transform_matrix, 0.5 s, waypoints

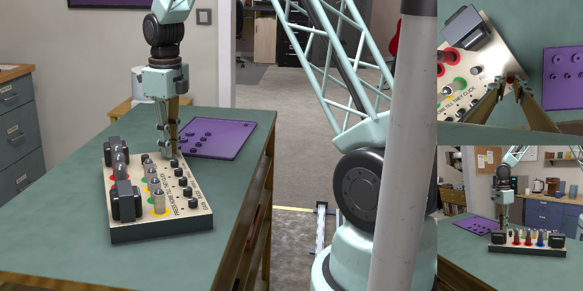R 700 -292 77, 0 -1 -100, 5 -100 1, 21. Base. Camera -98 750 595, 48 -80 -37, -86 -52 -1
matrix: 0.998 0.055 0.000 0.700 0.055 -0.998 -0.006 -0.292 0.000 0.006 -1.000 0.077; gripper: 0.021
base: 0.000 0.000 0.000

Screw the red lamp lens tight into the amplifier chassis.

matrix: 0.734 -0.679 0.003 0.701 -0.679 -0.734 -0.004 -0.291 0.005 0.001 -1.000 0.077; gripper: 0.016
